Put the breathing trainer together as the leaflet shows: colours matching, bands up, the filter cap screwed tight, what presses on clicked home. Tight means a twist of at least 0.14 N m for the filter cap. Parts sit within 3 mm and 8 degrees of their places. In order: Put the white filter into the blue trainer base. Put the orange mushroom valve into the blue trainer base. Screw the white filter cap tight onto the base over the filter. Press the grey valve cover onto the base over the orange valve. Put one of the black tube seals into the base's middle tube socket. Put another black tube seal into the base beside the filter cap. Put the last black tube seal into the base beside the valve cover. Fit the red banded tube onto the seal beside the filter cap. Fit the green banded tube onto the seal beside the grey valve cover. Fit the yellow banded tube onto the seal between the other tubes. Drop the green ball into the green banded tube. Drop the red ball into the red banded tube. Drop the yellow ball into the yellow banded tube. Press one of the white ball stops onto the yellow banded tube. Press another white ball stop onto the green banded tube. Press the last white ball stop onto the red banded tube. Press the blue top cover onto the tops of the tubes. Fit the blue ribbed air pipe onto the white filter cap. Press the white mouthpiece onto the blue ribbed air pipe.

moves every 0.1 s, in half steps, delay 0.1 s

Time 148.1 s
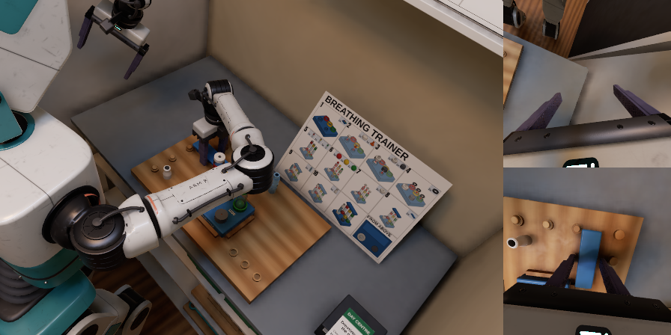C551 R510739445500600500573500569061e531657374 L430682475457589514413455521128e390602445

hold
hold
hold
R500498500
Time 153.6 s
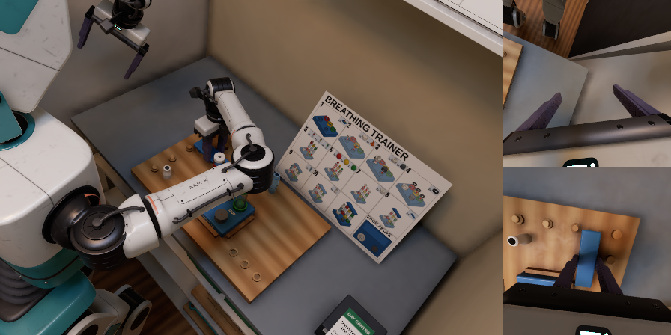C551 R511733446500600500571500570043e531655374 L430682475457589514413455521128e390602445

R500408500e500450493
R500394500
R501390497
R504394491
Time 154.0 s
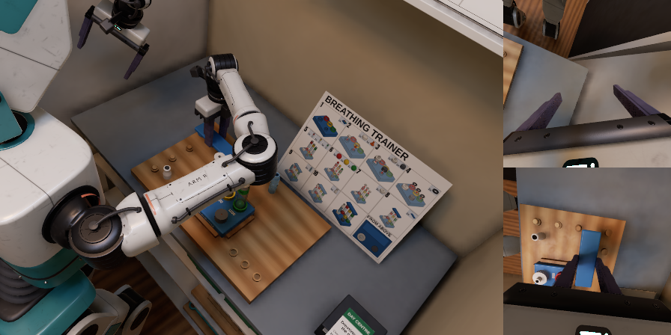C551 R511713446500600500571500570043e530644373 L430682475457589514413455521128e390602445

R508400476
R518424446
R527452419
R533478403
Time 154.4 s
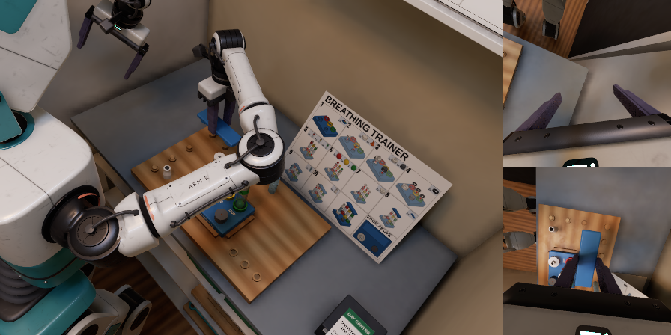C551 R516695432501600501571499570043e535637362 L430682475457589514413455521128e390602445

R534492398
R534500398e530508402
R531506404e522508408
R521516432
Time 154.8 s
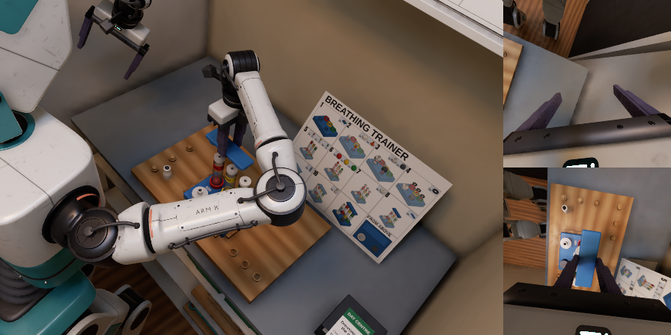C551 R522695413500600501571499570043e542639341 L430682475457589514413455521128e390602445

R512522464
R505518485
hold
hold
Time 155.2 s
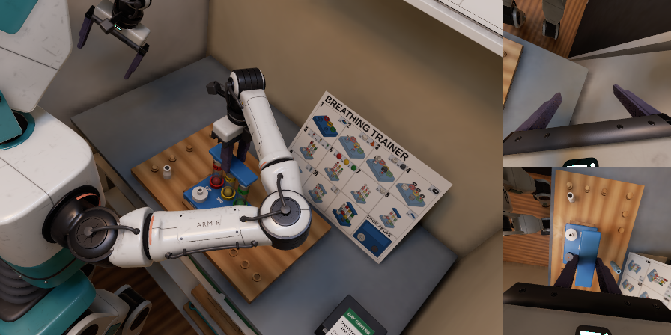C551 R524698408500600500571500570043e543641336 L430682475457589514413455521128e390602445

R500500500
R500502500
R498510501
R497520502
R499526503
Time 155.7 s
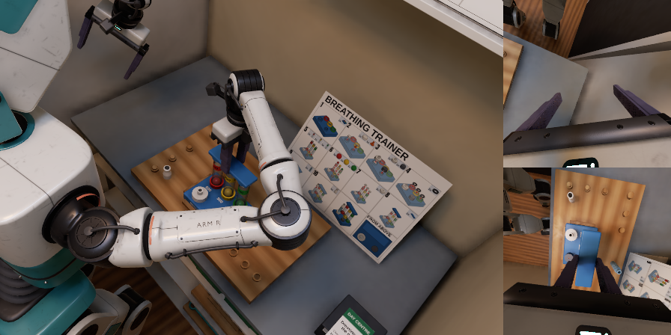C551 R524701408501600500571499570043e543642336 L430682475457589514413455521128e390602445

R498526501
R498534501
R500540500
R498542501
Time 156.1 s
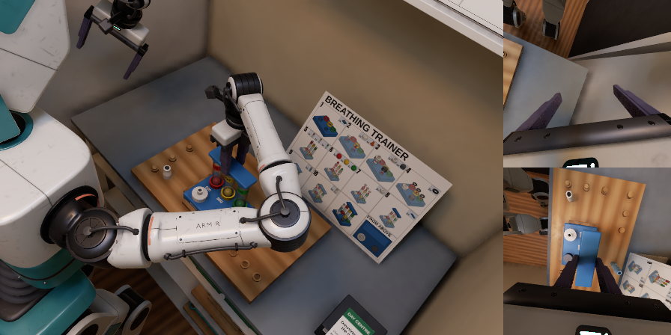C551 R524701408501600501571498570043e543642336 L430681474457589514413455521128e390602445

hold
hold
hold
R498520501
R498504501498500504510
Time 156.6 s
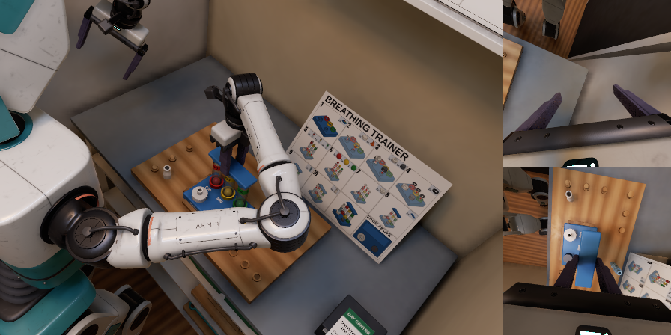C551 R524701408501600501571499570043e543642336 L430682474457589514413455521128e390602445

R498500501
hold
hold
R500498500
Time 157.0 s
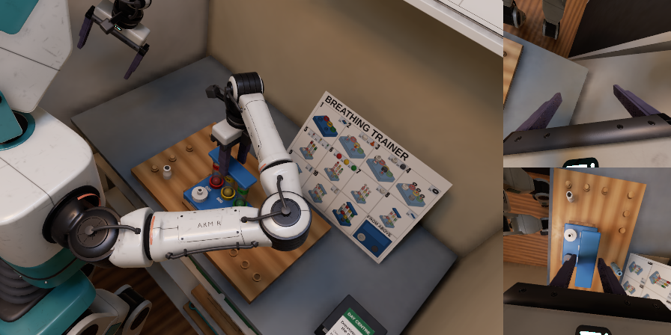C551 R523701409500600500571500570053e543642336 L430682475457589514413455521128e390602445

R500484500
R506466501
R527450509
R552452519500500500484
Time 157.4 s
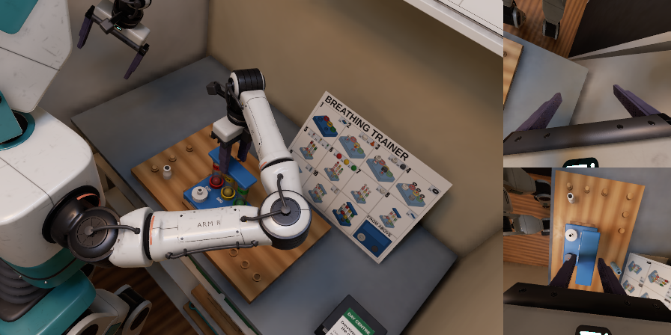C551 R525696409500600500571500570053e542640337 L430682475457589514413455521128e390602445

R577486527
R590526530e498506520
R593550531
R591556532
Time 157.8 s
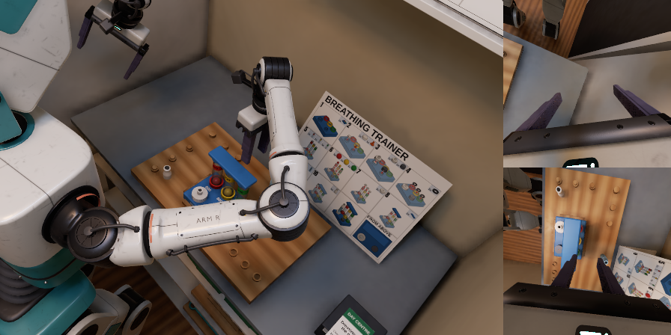C551 R541696415499600499571501570037e542641342 L430682475457589514413455521128e390602445

R575570525
R557582518
R533572510
R512550504
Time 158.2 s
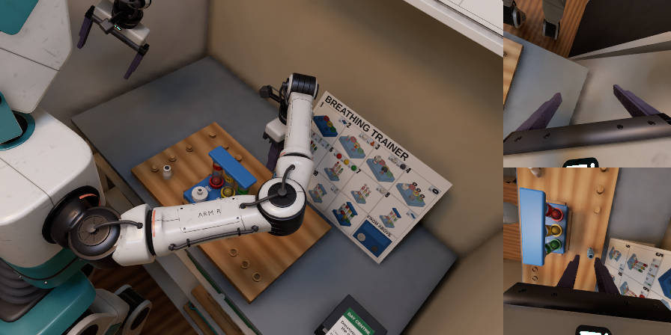C551 R556712420499600499571501570037e542648346 L430682475457589514413455521128e390602445

R501524502
R500508500
R500502500
hold
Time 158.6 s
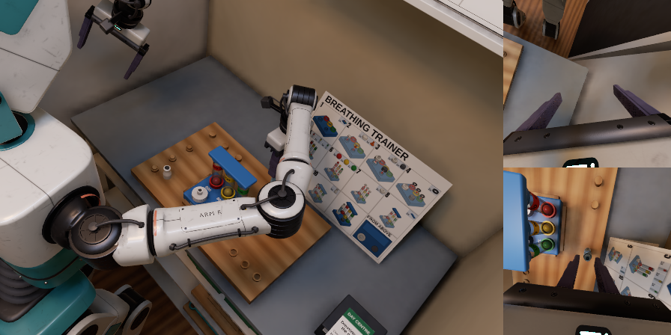C551 R557715420500600500571500570037e542649346 L430682475457589514413455521128e390602445

hold
hold
R501514502
R503530501
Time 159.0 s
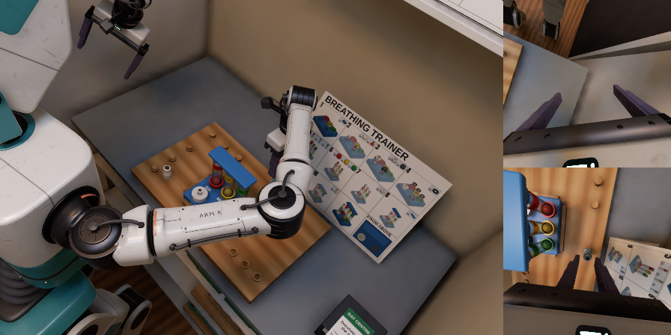C551 R557717420500600500572500570037e542649346 L430682475457589514413455521128e390602445

R502546499
R500554500
R500548500
R500536500
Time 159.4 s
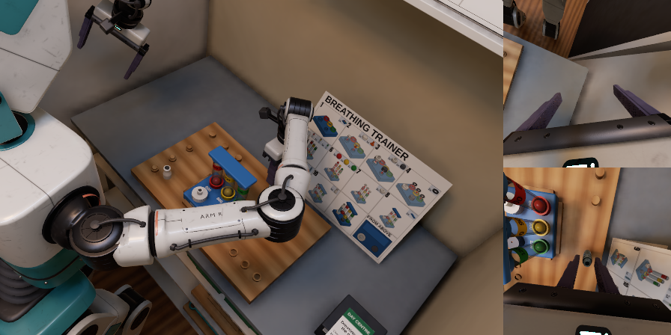C551 R557728420500600500571500570037e543654346 L430682475457589514413455521128e390602445

R500520500
hold
hold
R500500500500500500472
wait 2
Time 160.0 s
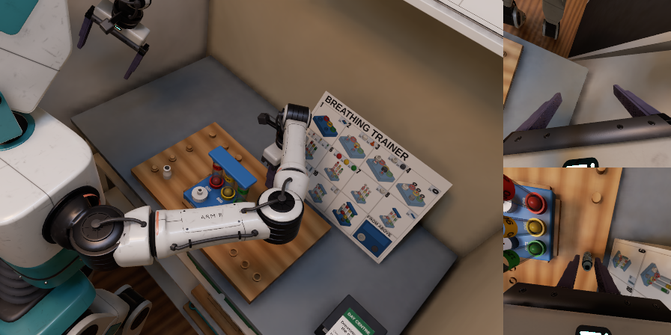C551 R557730420500600500571500570037e543655346 L430682475457589514413455521128e390602445

hold
hold
hold
R500496500
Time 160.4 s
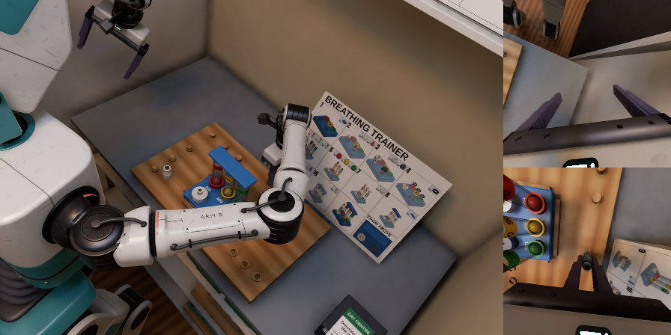C551 R557730420500600500571500570022e543655347 L430682475457589514413455521128e390602445

R500484500
R500466500
R500438500e498470501
R500416500e497462502
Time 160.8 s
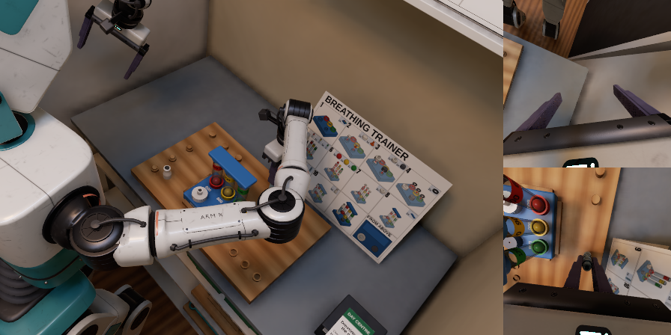C551 R557722420500600500572500570022e543651346 L430682475457589514413455521128e390602445

R498402501e495462503
R498398501e492462503
R494398499e490460504
R485402495e489456502
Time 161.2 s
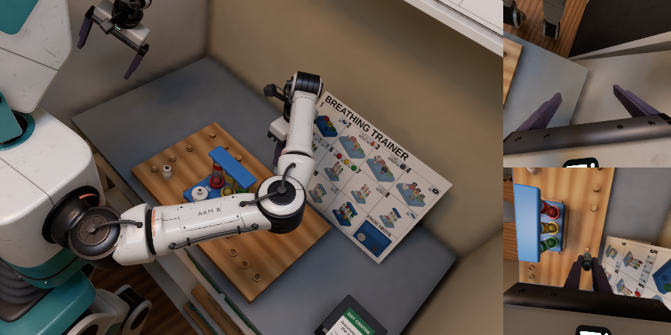C551 R556700420500600500571500570022e541643347 L430682475457589514413455521128e390602445

R456418487e493464493
R431440480
R415462474
R405478470
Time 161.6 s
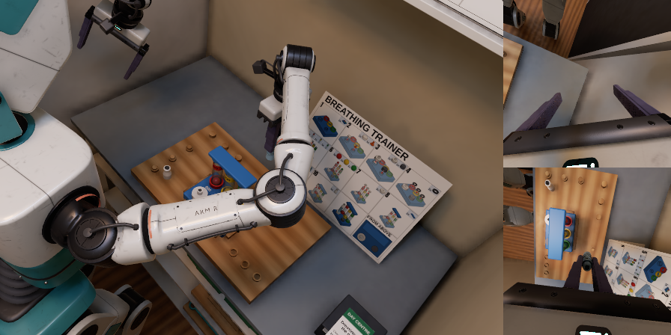C551 R540685415501600500571499570022e540637343 L430682475457589514413455521128e390602445

R402486470
R401488471
R399486472
R402492472
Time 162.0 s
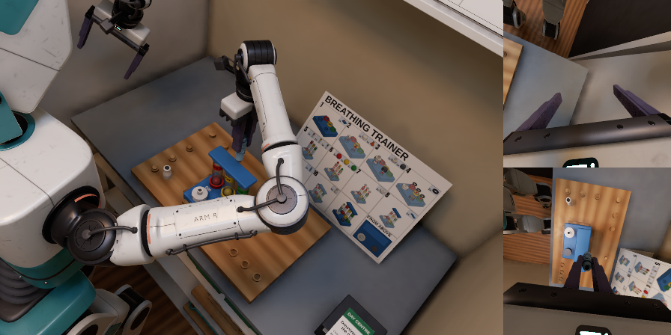C551 R522682410501600500571499570022e540635339 L430682475457589514413455521128e390602445

R407512474e496488500
R417538477
R445570485
R477594493
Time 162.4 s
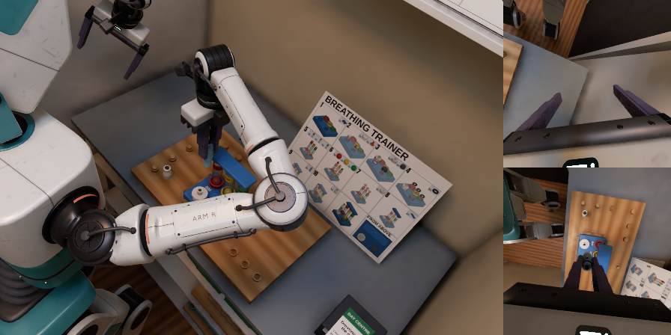C551 R505690405501600500571499570022e540635340 L430682475457589514413455521128e390602445

R493600497
R497594499
R498570501e504520502
R500544500e501510502
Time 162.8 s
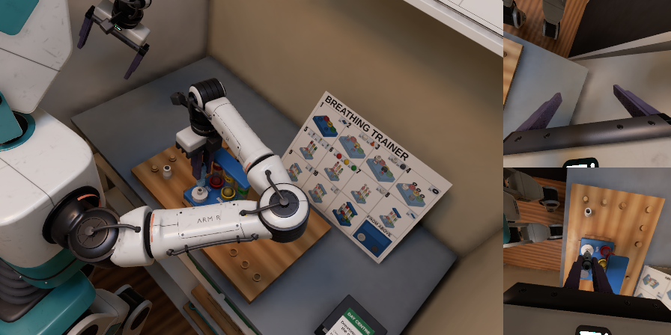C551 R504709405500600499572501570022e542642340 L430682475457589514413455521128e390602445

R500520500
hold
hold
hold
R501508502
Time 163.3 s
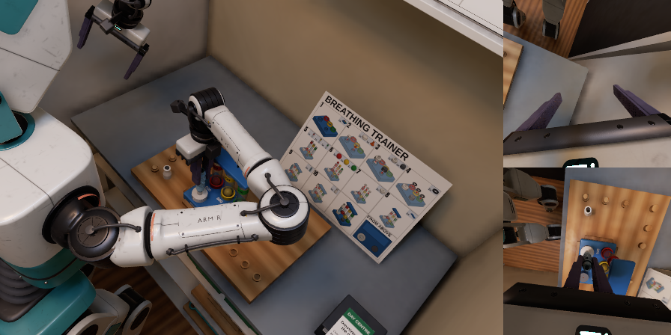C551 R504712405500600500571500570022e543643340 L430682475457589514413455521128e390602445

R499518503
R498522501
R500520500
R500520500
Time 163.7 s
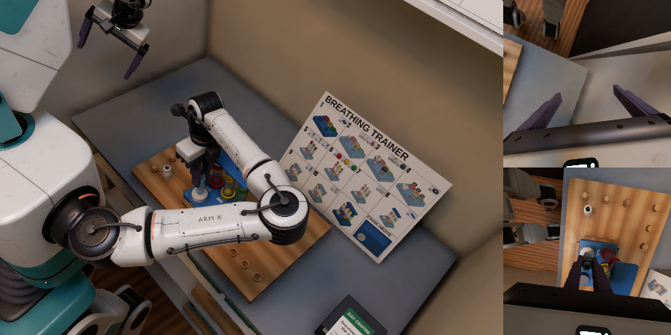C551 R504717405500600500571500570022e543645341 L430682475457589514413455521128e390602445

R500524500
R500520500
R500522500
R500524500500500500500
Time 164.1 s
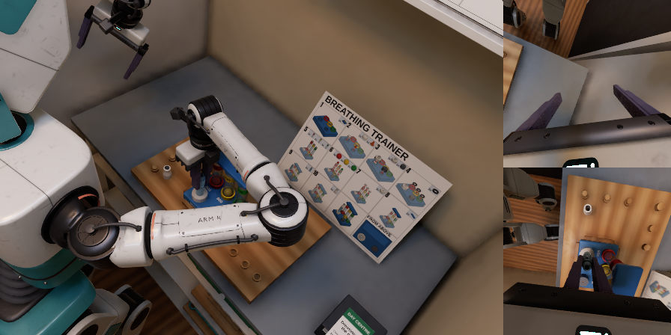C551 R504718405500600500572500570022e543646341 L430681475457589514413455521128e390602445

hold
hold
R500512500
R500502500500500500510
R500500500
